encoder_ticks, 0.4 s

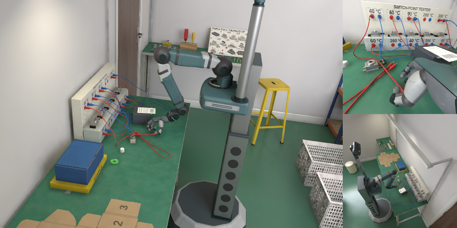R joints -15 76 134 -81 52, 410 132 818, 25 56 -79, 91 -41 0, 16, tips 17 25 106, 17 69 108, 7 44 74. Torso joints 769. Base. Camera 31 1718 1824, 15 -87 -47, -97 -21 8
1876,2911,3569,1129,2645,16,17,25,106,17,69,108,7,44,74,769,0,0,2048

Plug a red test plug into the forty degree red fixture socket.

1883,2964,3542,1104,2641,16,17,25,106,17,68,108,7,44,74,769,0,0,2048
